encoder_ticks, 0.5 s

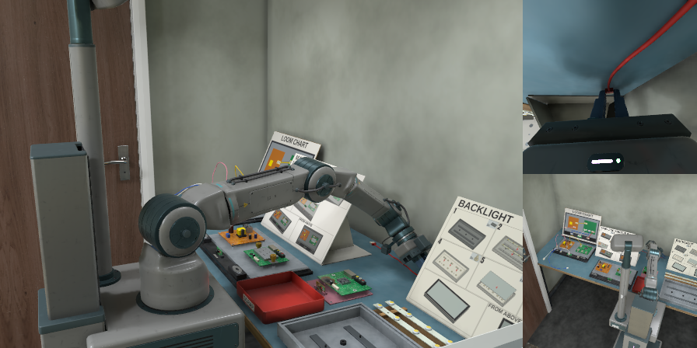R joints -11 78 6 44 -60 66 112, 796 1 837, 25 -69 -68, 94 34 0, 14. Torso joints 547. Base. Camera -164 -950 1431, 40 89 -23, 91 -41 0
1927,2935,2119,2548,1360,2802,3321,14,547,0,0,2048

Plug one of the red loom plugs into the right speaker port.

1948,2822,2145,2677,1350,2753,3343,0,548,0,0,2048
